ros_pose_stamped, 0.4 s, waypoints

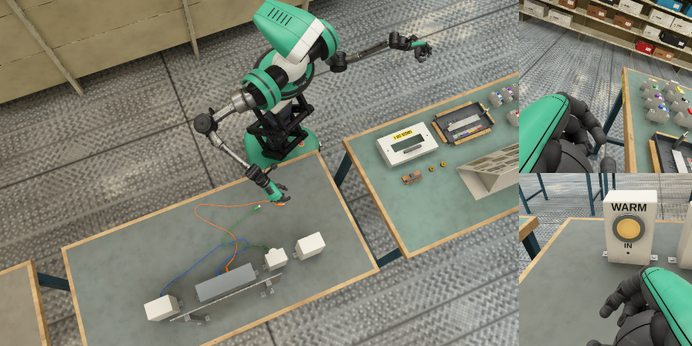R 405 -407 122, 29 58 -76, 89 -46 -1, 15, tips 15 25 124, 16 68 125, 6 44 74, -10 40 66, -21 39 59. L 442 590 255, 82 1 -57, 0 -100 -2, 6, tips 18 -32 106, 18 -62 108, 6 -43 74, -10 -40 66, -22 -39 60. Base. Camera 755 -925 1948, -27 25 -93, 71 71 -1
right_pose: {position: {x: 0.4046, y: -0.4066, z: 0.1218}, orientation: {x: -0.803, y: -0.487, z: -0.292, w: 0.181}}
right_gripper: {position: 0.0155}
right_thumb: {thumb_x: 0.0153, thumb_y: 0.0252, thumb_z: 0.1245}
right_index: {index_x: 0.0156, index_y: 0.0677, index_z: 0.1252}
right_middle: {middle_x: 0.0065, middle_y: 0.0436, middle_z: 0.0740}
right_ring: {ring_x: -0.0096, ring_y: 0.0402, ring_z: 0.0661}
right_little: {little_x: -0.0212, little_y: 0.0394, little_z: 0.0594}
left_pose: {position: {x: 0.4420, y: 0.5905, z: 0.2546}, orientation: {x: -0.887, y: 0.006, z: -0.461, w: 0.007}}
left_gripper: {position: 0.0063}
left_thumb: {thumb_x: 0.0180, thumb_y: -0.0315, thumb_z: 0.1061}
left_index: {index_x: 0.0178, index_y: -0.0624, index_z: 0.1078}
left_middle: {middle_x: 0.0062, middle_y: -0.0433, middle_z: 0.0742}
left_ring: {ring_x: -0.0103, ring_y: -0.0400, ring_z: 0.0658}
left_little: {little_x: -0.0216, little_y: -0.0387, little_z: 0.0597}
base: {forward: 0.0000, left: 0.0000, turn_left: 0.000}

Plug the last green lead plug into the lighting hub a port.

right_pose: {position: {x: 0.3503, y: -0.5357, z: 0.0780}, orientation: {x: -0.753, y: -0.562, z: -0.270, w: 0.209}}
right_gripper: {position: 0.0153}
right_thumb: {thumb_x: 0.0154, thumb_y: 0.0250, thumb_z: 0.1245}
right_index: {index_x: 0.0155, index_y: 0.0678, index_z: 0.1252}
right_middle: {middle_x: 0.0064, middle_y: 0.0436, middle_z: 0.0732}
right_ring: {ring_x: -0.0096, ring_y: 0.0402, ring_z: 0.0662}
right_little: {little_x: -0.0209, little_y: 0.0394, little_z: 0.0594}
left_pose: {position: {x: 0.4421, y: 0.5906, z: 0.2545}, orientation: {x: -0.887, y: 0.006, z: -0.461, w: 0.007}}
left_gripper: {position: 0.0064}
left_thumb: {thumb_x: 0.0180, thumb_y: -0.0313, thumb_z: 0.1061}
left_index: {index_x: 0.0181, index_y: -0.0628, index_z: 0.1075}
left_middle: {middle_x: 0.0066, middle_y: -0.0437, middle_z: 0.0736}
left_ring: {ring_x: -0.0103, ring_y: -0.0401, ring_z: 0.0657}
left_little: {little_x: -0.0210, little_y: -0.0392, little_z: 0.0595}
